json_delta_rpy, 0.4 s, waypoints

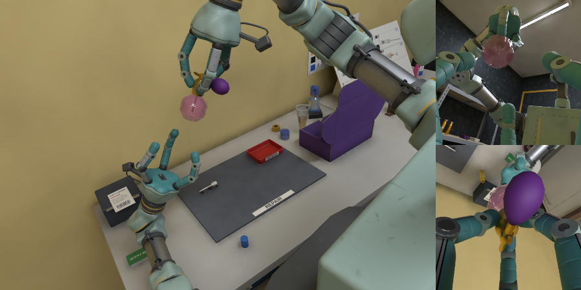R 487 -38 440, 25 36 -90, -7 93 36, 18, tips 0 -19 146, 14 8 146, -14 8 146. L 518 34 315, -28 -42 87, -1 90 43, 79, tips 0 48 146, 41 -24 146, -41 -24 146. Base. Camera 20 278 668, 67 -48 -56, -65 -75 -14

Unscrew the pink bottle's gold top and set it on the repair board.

{"right": {"position": {"x": 3.6, "y": 22.3, "z": -33.9}, "rotation": {"roll": 5.1, "pitch": 1.8, "yaw": -6.7}, "grip": 0.03, "thumb": {"thumb_x": 0.0, "thumb_y": 16.8, "thumb_z": -8.4}, "index": {"index_x": -21.4, "index_y": -11.5, "index_z": -13.7}, "middle": {"middle_x": 21.3, "middle_y": -12.3, "middle_z": -13.4}}, "left": {"position": {"x": 0.0, "y": -0.2, "z": -0.5}, "rotation": {"roll": 0.3, "pitch": -0.5, "yaw": 0.5}, "thumb": {"thumb_x": 0.0, "thumb_y": 0.2, "thumb_z": -0.2}, "index": {"index_x": 0.3, "index_y": -0.2, "index_z": 0.0}, "middle": {"middle_x": -0.3, "middle_y": -0.2, "middle_z": 0.0}}, "base": {"forward": -0.6, "left": -0.2, "turn_left": 0.0}}
